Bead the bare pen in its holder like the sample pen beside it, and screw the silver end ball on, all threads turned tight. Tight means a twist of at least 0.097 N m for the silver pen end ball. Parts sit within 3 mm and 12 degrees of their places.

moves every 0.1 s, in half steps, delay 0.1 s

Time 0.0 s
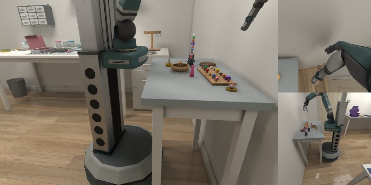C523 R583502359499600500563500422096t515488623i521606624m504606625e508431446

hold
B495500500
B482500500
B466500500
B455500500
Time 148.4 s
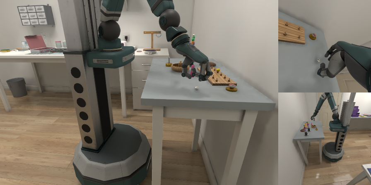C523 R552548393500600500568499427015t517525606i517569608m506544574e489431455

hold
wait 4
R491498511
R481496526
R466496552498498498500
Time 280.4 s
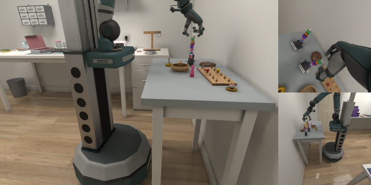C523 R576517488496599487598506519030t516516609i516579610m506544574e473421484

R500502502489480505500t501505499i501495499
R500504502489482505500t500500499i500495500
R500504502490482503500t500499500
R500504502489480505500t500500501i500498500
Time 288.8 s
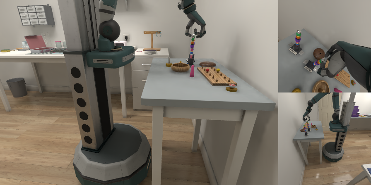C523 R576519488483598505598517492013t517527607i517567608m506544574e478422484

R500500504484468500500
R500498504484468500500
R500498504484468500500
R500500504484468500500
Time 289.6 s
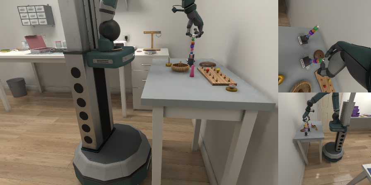C523 R577519488488596475591520535013t517527607i517567608m506544574e479422485

R498500504486468500500
R498500502486470500500
R498500500492482499500
R500500500498494500500
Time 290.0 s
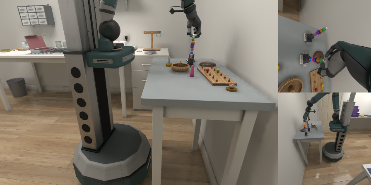C523 R577519488496593462581525554013t517527607i517567608m506544574e479422485

hold
R500500500500500500500
R500500500t500505499i500495500
hold
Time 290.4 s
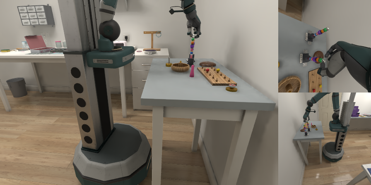C523 R577519488497592461579526556013t517527607i517567608m506544574e479422485

Rt500504500
Ri500495500
Ri500495500
Rt500502500i500495500
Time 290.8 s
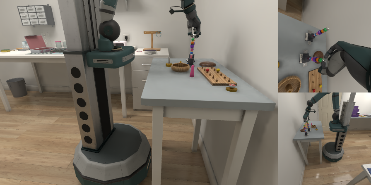C523 R577519488497592461579526556005t517532607i518561608m507544574e479422485

Rt501503500i501495500
Rt501503500i501495500
Rt501502498i501497498
Rt501509494i502491494m500500498
Rt502517490i503485489m500500497
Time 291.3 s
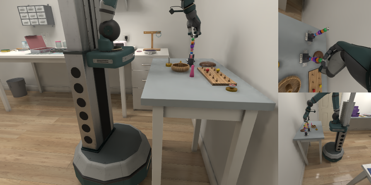C523 R577519488497592461579526555002t518533607i519557609m507544574e479422485

Rt502519489i503483488m500500497
Rt502520488i503481487m500500497
Rm500500497
R500500500500502500500m500500497
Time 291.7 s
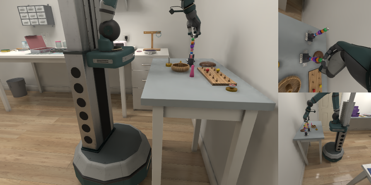C523 R577519488497592461579526555002t518533607i519557608m507544571e479422485

R500500498506514501500m500500497
R500500498512526501500
R502500498516532500500m500500497
R500500496516534500500
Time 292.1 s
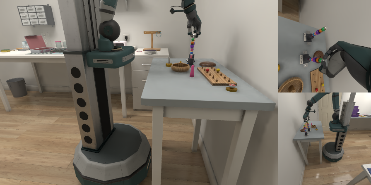C523 R577519488493594466584524549002t517533607i519557608m507544567e479422485

R500500496516534500500m500500497
R500500498516532500500
R500500498516532500500
R500500496516532500500m500501499
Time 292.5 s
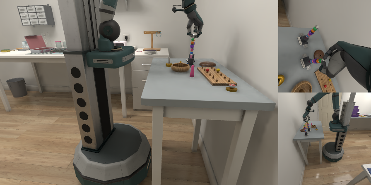C523 R577519488486597479594519529002t517534607i519557608m507544564e479422485

R500500496516534500500
R500500496516534500500
R500500496516532500500
R500500498514532500500
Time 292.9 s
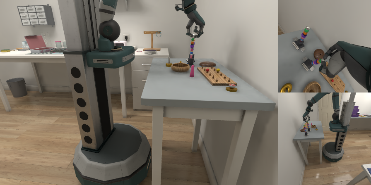C523 R576519488483598495598517507002t517534607i519557608m507545563e478422484

R500500498516532500500
R500502498516532500500
R498502496516532500500
R498500496516532500500
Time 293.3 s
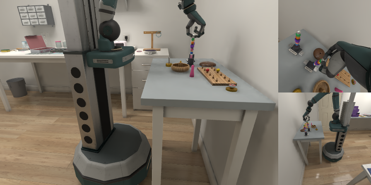C523 R576519488483598510597518485002t517534607i519557608m507545563e478422484

R498500496516532498500
R500502496516532498500
R498502498516532500500
R498502498516530500500
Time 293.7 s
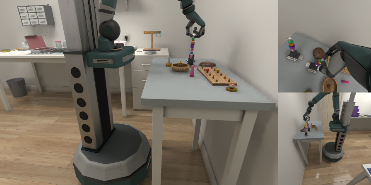C523 R576519488489596525591520464002t517534607i519557608m507545563e477422484

R498500498516530500500
R498500498514530500500
R500500498510518499500
R500500500504506500500
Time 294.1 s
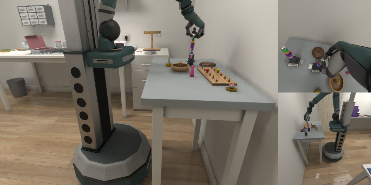C523 R576519488496593537581525447002t517533607i519557608m507545563e475421484

hold
hold
Rt502511494i501490494
Rt500501500i500499500
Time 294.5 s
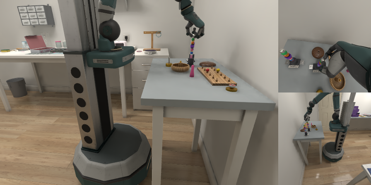C523 R576519488497592539580526445002t517533607i519557608m507545563e475421484

Rt500498500i500502500
Rt500495500i500504500
R500502500500500500500t500492499i500511500m500499503
Ri499510499m500499506
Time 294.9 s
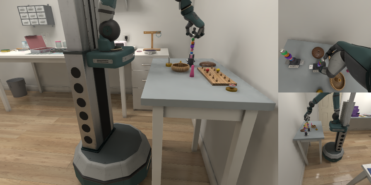C523 R576519488497592539580526445005t517531607i519558608m507545563e475421484

Rt500498499i499506499
Rt501501500i499501500m500500506
R500498500496492500500m500500506
R500498502490480501500
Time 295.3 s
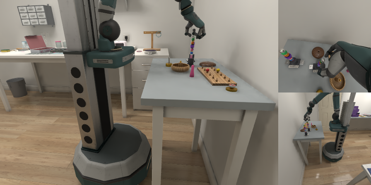C523 R576519488497592539580526445014t517526606i517567607m507544569e475421484

R502500502486472502500
R502500502486470500500
R502498502484468500500
R500498504484468500500
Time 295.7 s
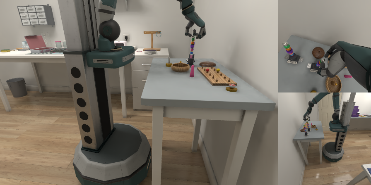C523 R576519488490595529588522458013t517527607i517567608m507544574e476422484

R502500504484468500500
R502500504484468500500
R500498502484468502500
R500498502484468502500
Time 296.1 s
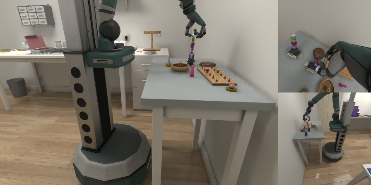C523 R576519488485598515596518478013t517527607i517567608m507544574e477422484

R500500504484468500500
R500500504484468500500
R500500504484468500500
R502500504484468500500
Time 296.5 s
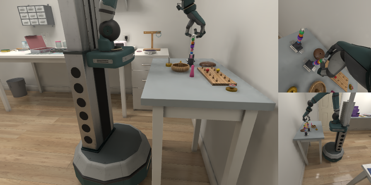C523 R576519487483598500598517500013t517527607i517567608m507544574e478422484

R502500504484466500500
R500498504484466500500
R498498504486468500500
R498500502486468500500
